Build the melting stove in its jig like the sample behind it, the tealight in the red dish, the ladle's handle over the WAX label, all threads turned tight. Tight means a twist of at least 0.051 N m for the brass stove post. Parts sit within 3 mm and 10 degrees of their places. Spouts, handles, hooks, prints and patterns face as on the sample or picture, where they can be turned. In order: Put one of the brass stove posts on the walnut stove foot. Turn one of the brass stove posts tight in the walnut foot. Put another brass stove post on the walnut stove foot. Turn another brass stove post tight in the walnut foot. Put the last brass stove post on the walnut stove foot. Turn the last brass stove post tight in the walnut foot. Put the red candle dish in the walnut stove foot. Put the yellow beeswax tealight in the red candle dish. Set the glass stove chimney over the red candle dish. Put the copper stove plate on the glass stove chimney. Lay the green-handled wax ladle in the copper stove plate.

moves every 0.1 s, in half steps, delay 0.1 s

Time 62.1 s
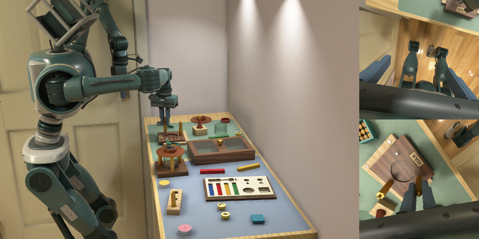C519 R477666716501600499405501533013e467597643 L431634729500600500513500401110e396533777

R500510500500496500500
R500506500
hold
hold
R500500500500548500500
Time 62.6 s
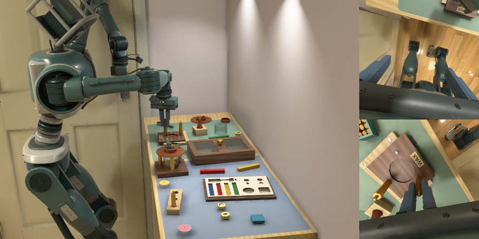C519 R477667716501600499405501530013e467598643 L431634729500600500513500401110e396533777

R500500500500594500500
R500500500500612500500
R500500502500612500500
R498502502500614500500e499490504
R500502502500614500500
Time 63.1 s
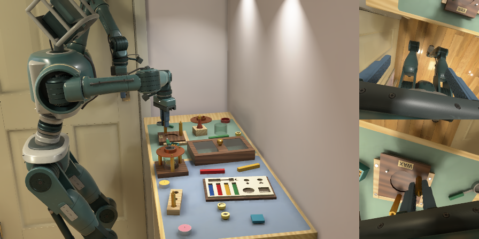C519 R477667716500600499461501592013e466597643 L431634729500600500512500401110e396533777

R500502500500614500500
R500502502500614500500
R500502502500614500500
R500502502500614500500
R500502502500614500500e499488504
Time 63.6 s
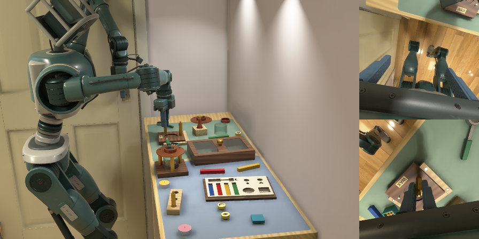C519 R477667716501600499562500579013e466595644 L431634729500600500512500401110e396533777

R500502502500614500500
R500502502500614500500
R500502502500614500500
R502502502500614502500
R502502502500614502500e497486509
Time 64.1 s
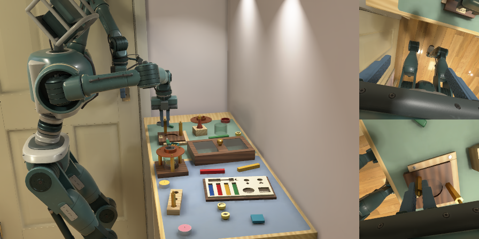C519 R477667716501600500596499474013e466593644 L431634729500600500513500401110e396533777

R502502502498614500500
R502502502498614500500
R502502500500614500500
R502502500500614502500
R502502500498614502500
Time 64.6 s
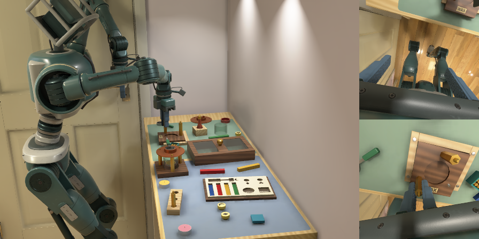C519 R477667716501600500524500403013e465589646 L431634729500600500513500401110e396533777

R502502500498614500500
R502504500498614500500
R500504498498614500500
R500502498500614502500
R500502498500606502500e495482509
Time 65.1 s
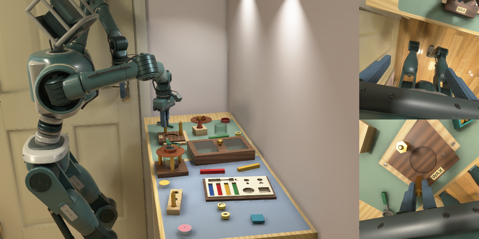C519 R477667716501600499434500424013e464585647 L431634729500600500513500401110e396533777

R500502498498566502500
R500502500500524502500
hold
hold
R500500500500500500500
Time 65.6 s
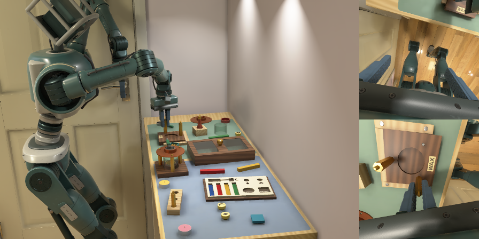C519 R477667716501600499410501457013e464583648 L431634729500600500513500401110e396533777

hold
hold
hold
R500500500500500500510
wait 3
R500500500500496500500
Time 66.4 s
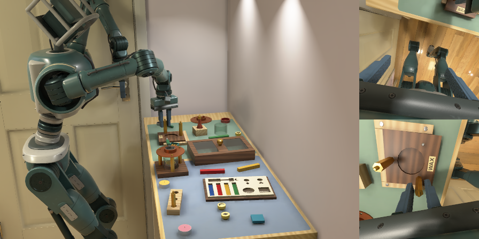C519 R477667716501600499410501457023e464583648 L431634729500600500513500401110e396533777

R500502500500460500500
R500502500500414500500
R502502500500390500500
R502500500500384500500
R502500500502382500500
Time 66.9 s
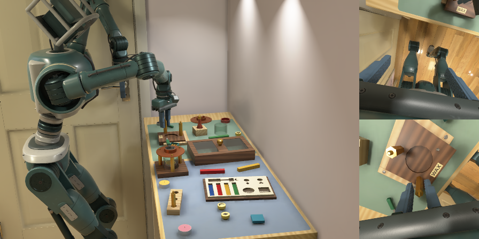C519 R478668716501600499453500412023e465587647 L431634729500600500513500401110e396533777

R500500500502382500500
R500500500500382500500
R500500502500382500500
R500500500500384500500
R500500500502384500500
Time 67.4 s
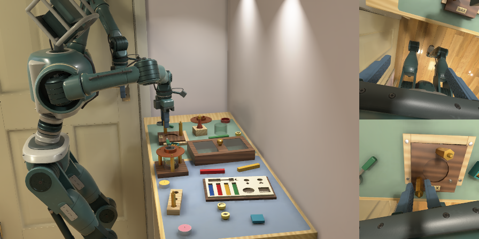C519 R478667716500600499557499418023e466591645 L431634729500600500513500401110e396533777

R500500500502382500500e502506498
R500500500500382500500
R500500500500382500500
R500500500502384500500
R500500500502384500500
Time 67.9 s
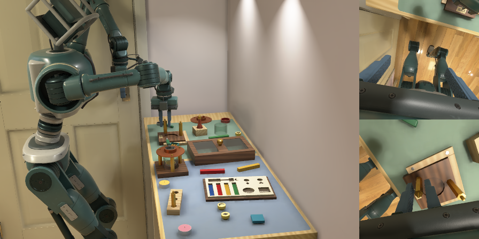C519 R478667716500600499599500513023e466594644 L431634729500600500513500401110e396532777

R498500500500382500500
R500500500500382500500
R500500502500384500500
R500502500502384500500
R500500500502382500500
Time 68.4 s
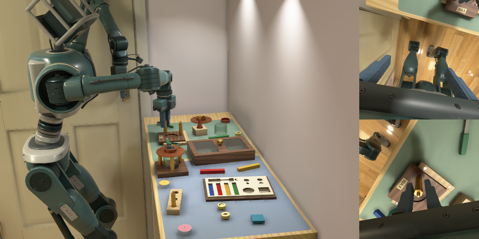C519 R477668716500600499535501594023e467597643 L431634729500600500513500401110e396532777

R500500500500382500500e500502498
R500500500500382500500
R500500500500382500500
R500500500502386500495
R500500500502424500500
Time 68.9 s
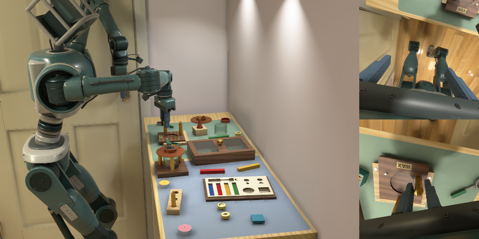C519 R477668716500600499432500574022e467598643 L431634729500600500513500401110e396532777

R500500500500468498495
hold
R500500500500500500496
hold
R500500500500504500500
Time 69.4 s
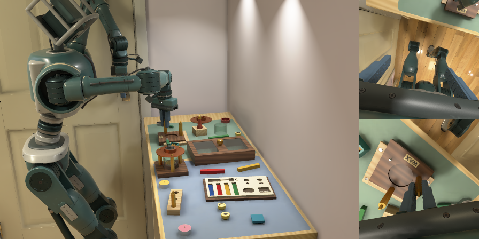C519 R477668716501600499417501556013e467599643 L431634729500600500513500401110e396532777

R500500500500540500500
R500500500500586502500e500494500
R500500500500610502500
R500500500500616500500
R500500500500616500500
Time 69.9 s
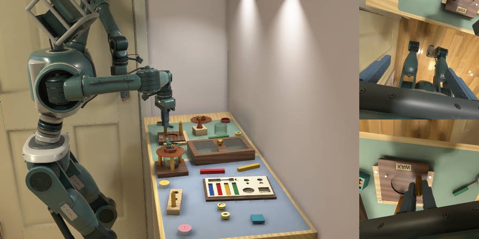C519 R478668716501600500476501597013e467597643 L431634729500600500513500401110e397532777

R500500500500616502500e499488504
R500500500500592502500
R500500500500560500500
R500500500500542500500
R500500502500538502500
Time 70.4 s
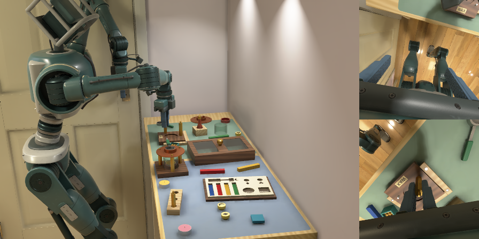C519 R478668716501600500552500586013e466595643 L431634729500600500512500401110e396533777

R500500502500538502500
R500500500500542500500
R500502500500566500500
R500502502500594500500
R500500502500610502500
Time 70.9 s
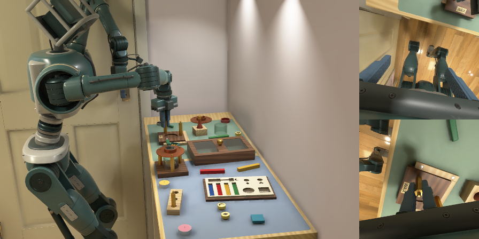C519 R477668716501600499588500548013e466594644 L431634729500600500513500401110e396533777

R500500502500618502500
R500502502500618500500
R500502502500614500500e498488502
R500502502500590500500
R502502502500560500500
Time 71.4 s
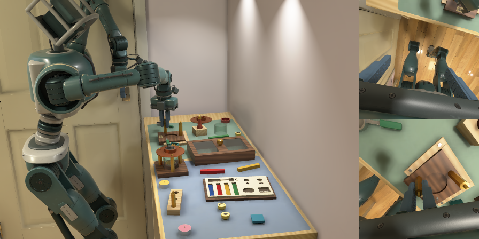C519 R477668716501600499587499451013e466592644 L431634729500600500513500401110e396532777

R502502502500544502500
R502502502500540502500
R502502502500538500500
R502502502500540500500
R502502502500564500500
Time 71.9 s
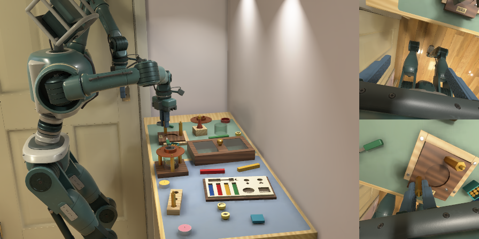C519 R477668716501600499562499421013e466591645 L431634729500600500512500401110e396533777

R502502502500596500500e497486507
R502502502500612502500
R502502500500616502500
R502502500500618500500
R502502500498616500500
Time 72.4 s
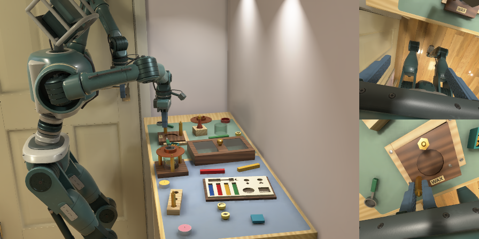C519 R477668716501600500457500410013e465587646 L431634729500600500513500401110e396533777

R502502500500590502500
R502502500500560502500
R502502500500544502500
R502502500500540500500e497490505
R502502500500538500500
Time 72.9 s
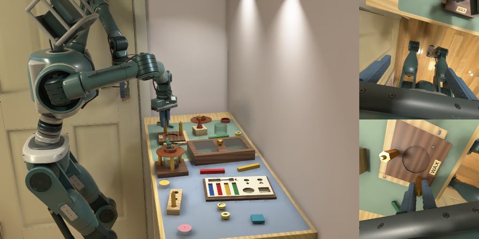C519 R477668716501600500419500441013e464585648 L431634729500600500513500401110e396533777

R502502500500538502500
R502502500500526502500
hold
hold
R500502498500500500510
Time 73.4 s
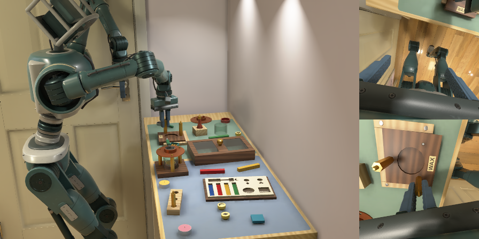C519 R477668716501600500410500457013e464584648 L431634729500600500513500401110e396533777

hold
hold
hold
R500500502500496500500
R500500502500460500500
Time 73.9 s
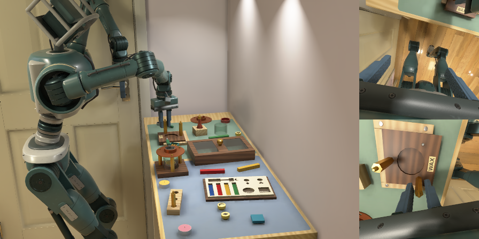C519 R478668716501600500410500456023e464584648 L431634729500600500513500401110e396533777

R500500500500414500500
R500500498500390500500
R500500498502384500500
R500500500502382500500
R502500500500382500500
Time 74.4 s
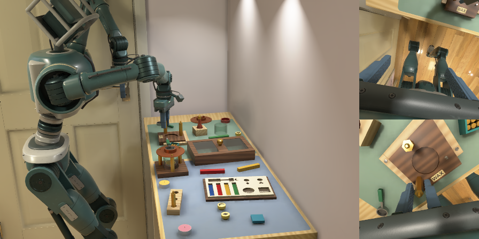C519 R477668716500600500484500401023e465588646 L431634729500600500513500401110e396533777

R502500502500384500500
R500500500500384500500e501508496
R500498500502384500500
R500498500502382500500
R500500500502382500500
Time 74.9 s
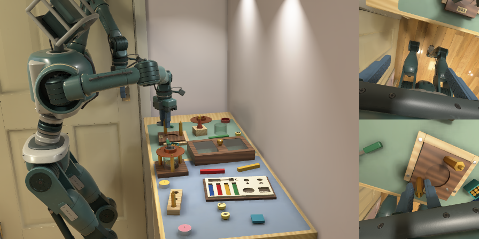C519 R478668716500600500580500440023e466592644 L431634729500600500512500401110e396533777

R500500500500384500500
R500500500500384500500
R500500502502382500500
R500500500502382500500e501506496
R500500500500382498500
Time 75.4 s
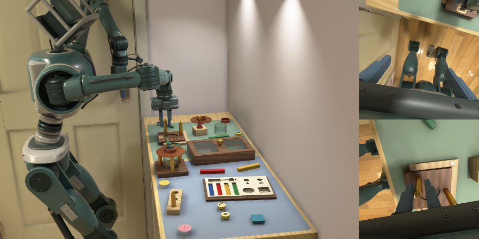C519 R478668716500600500590500544023e466595643 L431634729500600500513500401110e396532777

R500500500500384498500
R500502500500384500500
R500500500500384502500
R500500500502382500500
R500500500502382500500
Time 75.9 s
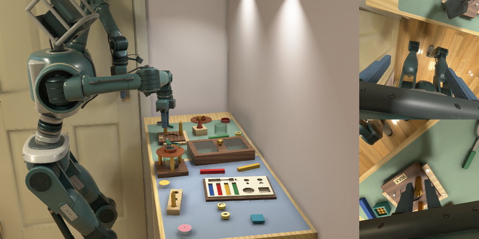C519 R478668716500600500503500600023e467597643 L431634729500600500513500401110e397532777

R500500500500384500500
R500500500500384500500e500502500
R500500500500386500495
R500500500500422500500
R500500502500468500495
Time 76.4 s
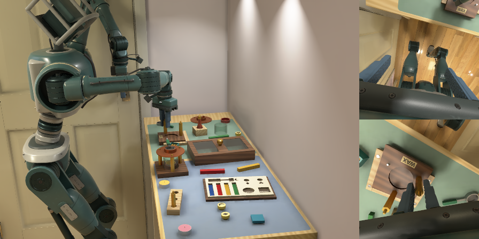C519 R478668716500600499419500559018e467599643 L431634729500600500513500401110e397532777

hold
R500500500500500500496
hold
R500500500500500500496
hold
R500500500500504500500
R500500500500538500500
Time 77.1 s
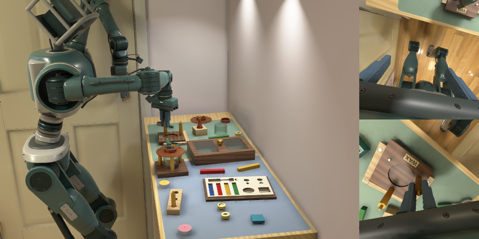C519 R478668716500600499417500556013e467599643 L431634729500600500513500401110e397532777

R500500498500582500500
R500500500500606500500
R500500500500610500500e499486504
R500500500500612500500
R500500500500612500500
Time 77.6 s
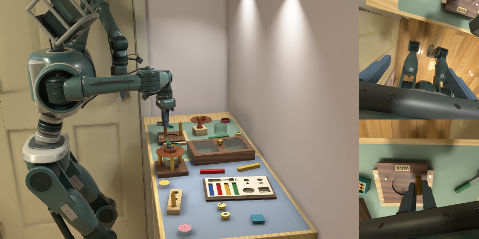C519 R478668716500600500484500599013e466596643 L431634729500600500512500401110e396533777

R500500500500612500500
R500500500498610500500
R500500502498610502500
R500500502500612502500
R500500502500612500500
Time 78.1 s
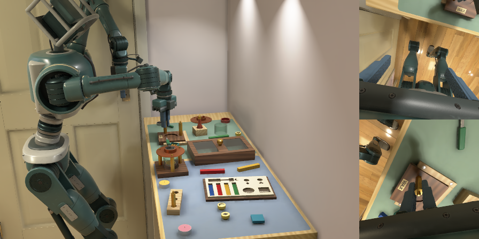C519 R478668716500600499577500564013e466595644 L431634729500600500512500401110e396533777

R500500502500612500500
R500500502500612500500
R501502504500612500500e498488502
R503502504500612502500
R503502504500612502500
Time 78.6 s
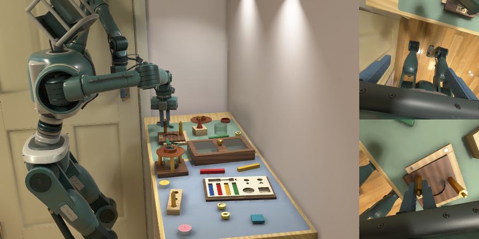C519 R477668716500600499590499456013e466593644 L431634729500600500513500401110e397532777

R503502504500612500500
R502502502500612500500e497484507
R504502501500612500500
R504502501498612500500
R504502501500612500500
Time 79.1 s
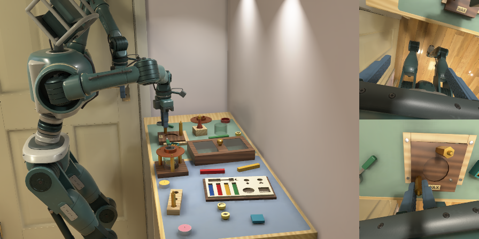C519 R477667716500600499508499400013e465589646 L430634729500600500513500401110e396533777

R504502499500614500500
R504502499500612500500
R504502499500608502500
R504502499500574502500
R502502500500532500500
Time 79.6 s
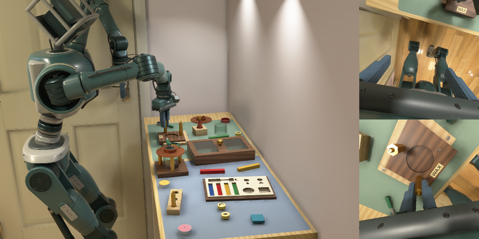C519 R477668716500600499424500435013e465586647 L431634729500600500513500401110e396532777

hold
hold
R502502500500500502510
hold
hold
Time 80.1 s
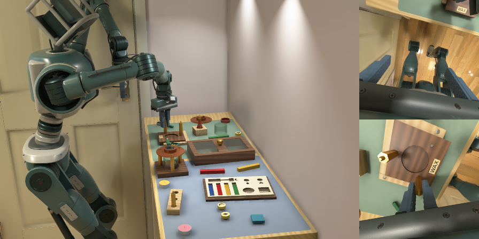C519 R478668716500600499422500437022e465586647 L431634729500600500513500401110e396533777

hold
R500500500500496500500
R500500500502468500500e500498498
R500500500502432500500
R500500500502412500500
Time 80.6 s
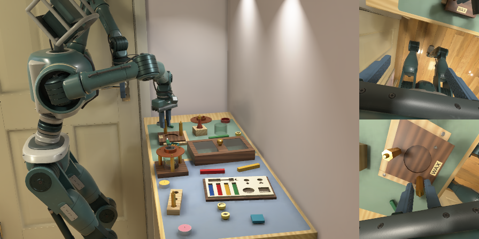C519 R478668716500600500440500420023e465586647 L431634729500600500513500401110e396533777

R500500500500408500500
R500500500500408500500
R500500500502410500495
R500500500502438500500
R500500500500474500500
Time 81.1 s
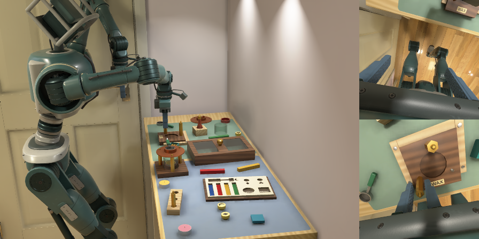C519 R478668716500600500513500401018e466590645 L431634729500600500513500401110e396533777

R500500500500494500495
hold
R500500500500502500496
hold
hold
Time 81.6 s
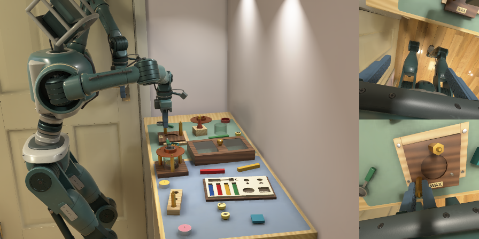C519 R478668716500600500515500401013e466590645 L431634729500600500513500401110e396533777

hold
R500500500500522500500
R500500500500548500500
R500500500500564500500
R500500500500570500500
R500500500498566500500
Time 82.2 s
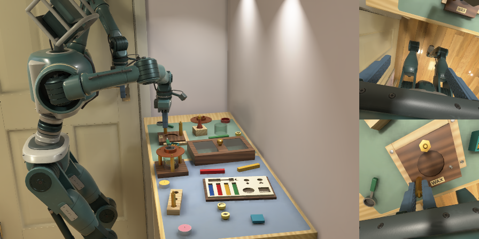C519 R478668716500600500479500402013e465589645 L431634729500600500513500401110e396533777

R500500500498560500500
R500500500500552500500e497486507
R500500500500542500500
R500500500498526500500
R500500500500510500500
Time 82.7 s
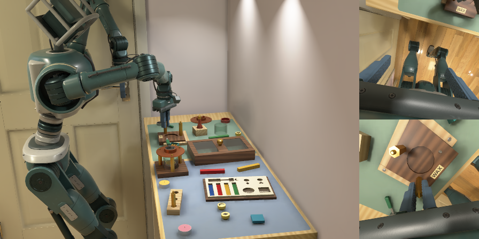C519 R478668716500600500436500423013e465586647 L431634729500600500513500401110e396532777

hold
hold
hold
hold
R500500502500500500510
hold
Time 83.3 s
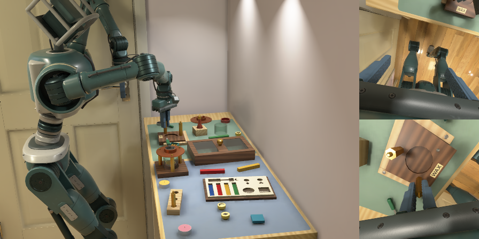C519 R478668716500600500434500425018e465586647 L431634729500600500513500401110e396532777

hold
hold
R500500498500484500500
R500500500500440500500
R500500502500404500500
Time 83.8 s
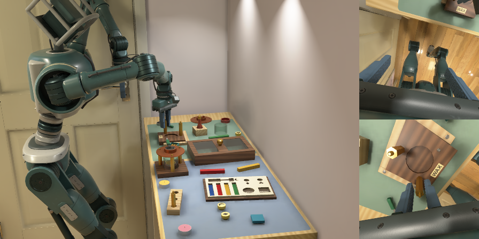C519 R478668716500600500443500418023e465587646 L431634729500600500513500401110e396532777

R500500502500390500500
R500498500500388500500
R498498500502388500500
R500500502502388500500
R500500502502388500500
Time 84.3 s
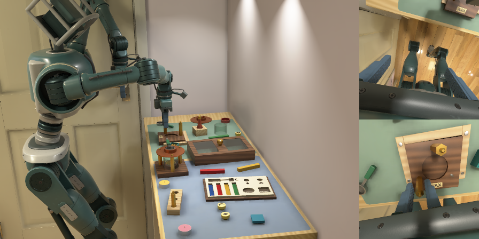C519 R478668717500600500549500413023e466591645 L431634729500600500513500401110e396532777

R500500500502388500500
R500498500502388498500
R498500498500406498495
R498500500500448500500
R500500500
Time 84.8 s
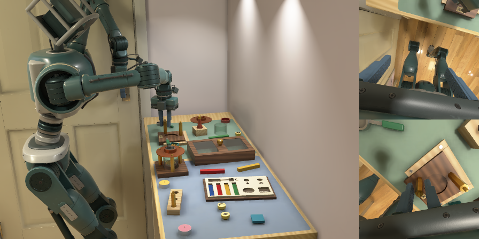C519 R477668717500600499597499478023e466594644 L431634729500600500513500401110e396532777

hold
hold
hold
R500500500500500500495
hold
